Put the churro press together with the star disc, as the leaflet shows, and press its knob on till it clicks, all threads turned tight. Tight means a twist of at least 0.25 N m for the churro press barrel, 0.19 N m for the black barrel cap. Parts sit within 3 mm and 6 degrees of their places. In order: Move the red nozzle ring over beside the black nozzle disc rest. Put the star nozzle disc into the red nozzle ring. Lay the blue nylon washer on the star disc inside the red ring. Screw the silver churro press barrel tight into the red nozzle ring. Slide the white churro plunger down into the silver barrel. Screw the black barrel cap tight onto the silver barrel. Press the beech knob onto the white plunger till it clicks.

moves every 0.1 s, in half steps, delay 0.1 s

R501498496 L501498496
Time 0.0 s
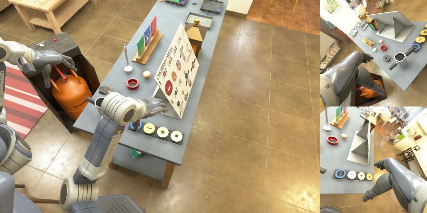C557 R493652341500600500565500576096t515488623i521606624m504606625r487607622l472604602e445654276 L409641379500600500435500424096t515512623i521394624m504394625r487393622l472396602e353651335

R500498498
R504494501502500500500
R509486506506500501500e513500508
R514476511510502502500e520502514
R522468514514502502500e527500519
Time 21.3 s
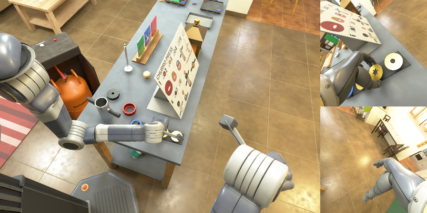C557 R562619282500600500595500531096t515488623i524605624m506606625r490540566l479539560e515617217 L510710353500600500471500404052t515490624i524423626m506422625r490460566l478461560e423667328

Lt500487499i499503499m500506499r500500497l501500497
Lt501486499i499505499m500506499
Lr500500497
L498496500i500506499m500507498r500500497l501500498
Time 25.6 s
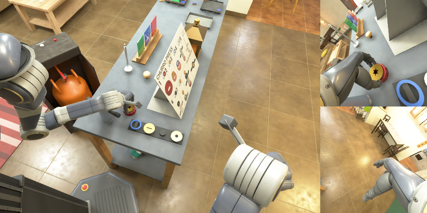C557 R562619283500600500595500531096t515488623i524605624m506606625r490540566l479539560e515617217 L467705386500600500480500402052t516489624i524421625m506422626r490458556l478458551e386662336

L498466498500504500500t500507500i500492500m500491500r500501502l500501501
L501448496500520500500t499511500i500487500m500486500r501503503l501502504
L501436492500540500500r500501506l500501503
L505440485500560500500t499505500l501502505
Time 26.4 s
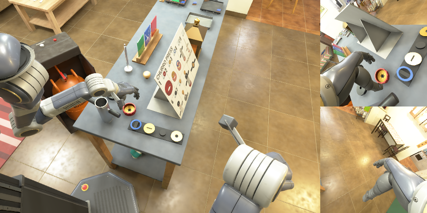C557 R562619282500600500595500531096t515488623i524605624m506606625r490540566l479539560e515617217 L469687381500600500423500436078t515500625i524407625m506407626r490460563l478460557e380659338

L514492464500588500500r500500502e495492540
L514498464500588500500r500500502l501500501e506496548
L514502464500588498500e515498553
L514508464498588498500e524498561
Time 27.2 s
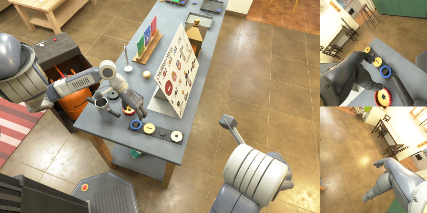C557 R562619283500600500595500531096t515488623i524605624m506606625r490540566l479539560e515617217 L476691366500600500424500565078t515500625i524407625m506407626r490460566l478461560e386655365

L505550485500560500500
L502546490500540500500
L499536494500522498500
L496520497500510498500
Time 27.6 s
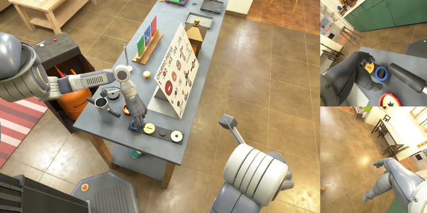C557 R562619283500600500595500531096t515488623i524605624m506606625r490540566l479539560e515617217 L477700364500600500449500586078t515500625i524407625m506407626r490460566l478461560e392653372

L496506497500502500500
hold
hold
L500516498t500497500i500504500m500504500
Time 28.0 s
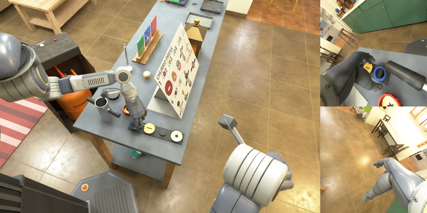C557 R562619283500600500595500531096t515488623i524605624m506606625r490540566l479539560e515617217 L477701363500600500450500586078t515500625i524407625m506407626r490460566l478461560e392653372

L503532496t500496500i500505500m500505500
L501536496t500496500i500505500
L498530498t500496500i500505500m500505500
L498518500t500496500i500505500m500505500
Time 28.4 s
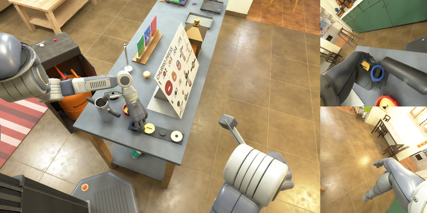C557 R562619283500600500595500531096t515488623i524605624m506606625r490540566l479539560e515617217 L477709363500600500449500586068t515496625i524413625m506412626r490460566l478461560e393655371

Lt500496500i500505500m500505500
Lt500496500i500505500m500505500
L498498498t500496500i500505500m500505500
Lt500496500i500505500m500505500
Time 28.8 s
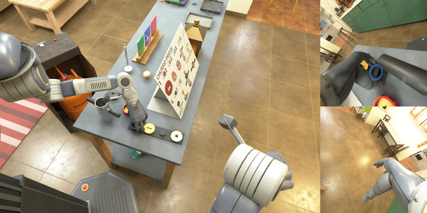C557 R562619283500600500595500531096t515488623i524605624m506606625r490540566l479539560e515617217 L477709363500600500449500586057t515491625i524419625m506419626r490460566l478461560e393655370

Lt500496500i500505500m500505500
Lt500496500i500505500m500505500
Lt500501500i500501500m500505500
Li500499500m500506500
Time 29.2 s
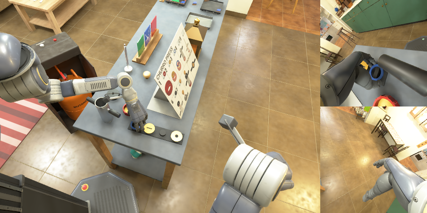C557 R562619283500600500595500531096t515488623i524605624m506606625r490540566l479539560e515617217 L477709363500600500449500586051t515490625i524423626m506424626r490460566l478461560e393655370

Lt500495500i499502500m500501500
Lt500489499i499505499m500502498r500500498l501499498
Lt501484498i499507499m500503498r500500497
L498496500t501487499i500506499m500505498l501500497
L498484500i500507499m500506499r500500497l501500497
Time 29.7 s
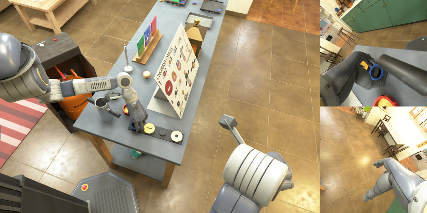C557 R562619283500600500595500531096t515488623i524605624m506606625r490540566l479539560e515617217 L477709363500600500449500586049t515487624i524423625m506424625r490460564l479460558e393655370

L496470501r500500497
L492462511502496500500l500500498
L485460528502492500500r500500497l500500498
L473466552500490500500
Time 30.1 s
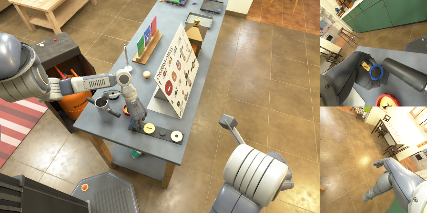C557 R562619283500600500595500531096t515488623i524605624m506606625r490540566l479539560e515617217 L477703365500600501448499585049t515488624i524424625m506425625r490460561l479460555e391653372

L463476571498488500500t501487499r500499497l500499498
L462486577500488500500
L466496569500488500500
L475508550500490500500r500499498l500499498
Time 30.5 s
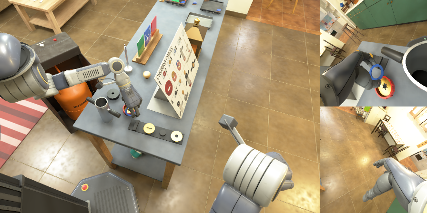C557 R562619283500600500595500531096t515488623i524605624m506606625r490540566l479539560e515617217 L470698378500600500441500581049t515488624i524424625m506425625r490459558l478460553e387650374

L484514532500492500500
L492510513
Li499507499r499498499
hold
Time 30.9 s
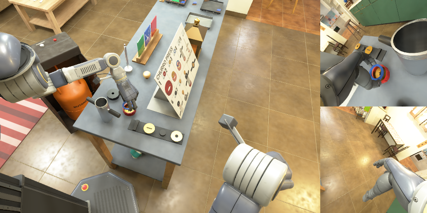C557 R562619283500600500595500531096t515488623i524605624m506606625r490540566l479539560e515617217 L467701386500600500437500577049t515488624i524424625m506425625r490458556l478459551e385649374

hold
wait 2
L501500496
hold
hold
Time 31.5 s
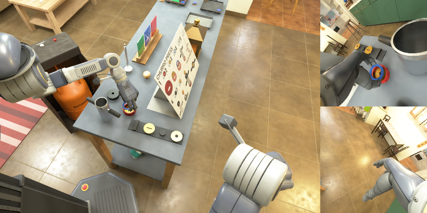C557 R562619283500600500595500531096t515488623i524605624m506606625r490540566l479539560e515617217 L467701386500600500437500577049t515488624i524424625m506425625r490457556l478459551e385649374

hold
L500506498
L502514498
L502518498
L500516500
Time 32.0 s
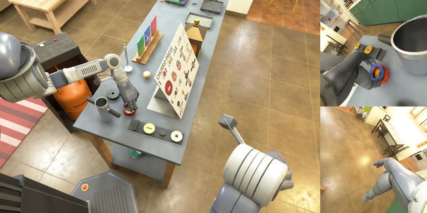C557 R562619283500600500595500531096t515488623i524605624m506606625r490540566l479539560e515617217 L467703386500600500437500577049t515488624i524424625m506425625r490457556l478459551e386650373

L498508500
L498502498
hold
hold
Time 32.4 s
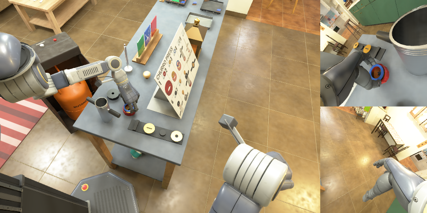C557 R562619283500600500595500531096t515488623i524605624m506606625r490540566l479539560e515617217 L468705386500600500437500577049t515488624i524424625m506425625r490457556l478459551e387650373

Rt500503501i500498501m500497500 L498498500t501491499i499505499m500504499
Rt500505501i500495501r500500499 L498498500500498500500t500497500i500502500m500501500
Rt500502501i500498501r500501500 L498498500500496500500t500501500i500499500m500499500
Rt500506502i500497501m500496501r500500499 Lt500502500i500498500m500498500
R496494499502498500500t500499500i500502500m500499500r500501500 L498486498t500503500i500496500m500497500
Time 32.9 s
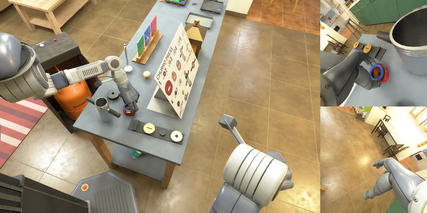C557 R562619283500600500595500531096t515491624i524602625m506604625r490540566l479539560e515617217 L467705386500600500435500576051t515489624i524423625m506424625r490457556l478459551e386651373

R493490503506496501500 L498472498t500504500i500496500m500496500
R488490508508494501500m500502499 L498460498t500510500i500487500m500486500r500502504l500500503
R481496517510492504500m500501500 L496450497500498500500t500510500i500486500m500484500r500501504l500501503
R470506531513488504500 L494426497500496500500t500507500m500488500r500502507l501502506
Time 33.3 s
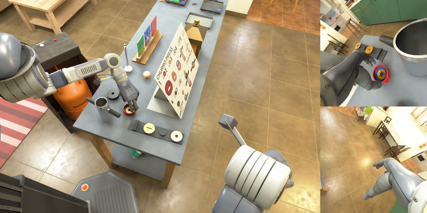C557 R560618284499600504594500534096t515491624i524602626m506603625r490541566l479539560e515618217 L467698386500600500435500576067t515496625i524413625m506414626r490458558l478459552e385649374

R458516543515486505500r500499500 L490408496500492500500
R443534559517486507500 L485410493500488500500r500500504l500500503
R433548574521484510500 L481422491500486500500r500500502l500500502
R427558581521482510500e474558524 L477440490500484500500r500500502
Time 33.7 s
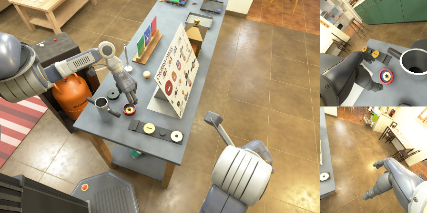C557 R552622294494599514590499543096t515491624i524602626m506603625r490540566l479539560e513624220 L466682385500600500431500572080t515501625i524406625m506406626r490459563l478460557e382646376

R427564583519482509500e470556523 L476456488500484500500
R429568581519484509500e463558524 L474468487500484500500r500500502l501500501
R430570579517486509500 L474476487500484500500
R430570577517486509500 L474482487500484500500e485510469
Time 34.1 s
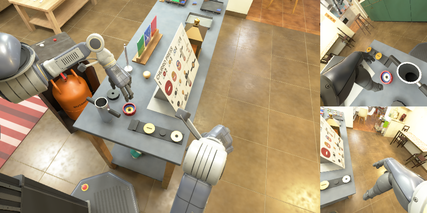C557 R536636313484595527584499554096t515491624i524602626m506603625r490540566l479539560e506637226 L461671383500600501423500563080t515501625i524406625m506406626r490459565l478461559e377645373

R430572577516486511500 L474484487500486500500
R432572578514486511500 L472486487500486500500
R432572578514486511500 L472490487500484500500
R432574576514486511500 L472492487498484500500
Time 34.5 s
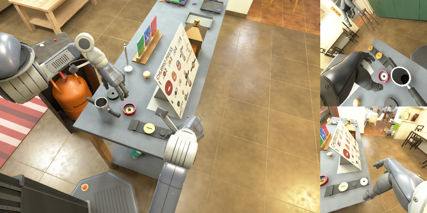C557 R519653334472589536577498564096t515491624i524602626m506603625r490540566l479539560e494650233 L454668381500600501415500553080t515501625i524406625m506406626r490459566l479460559e371647363

R434576576514486511500e466526521 L472494487500486500500
R434576576516486511500e474518524 L472494487500484500500
R434576576516486513500 L472494487500484500500
R434578576514486513500 L470496485500484500500
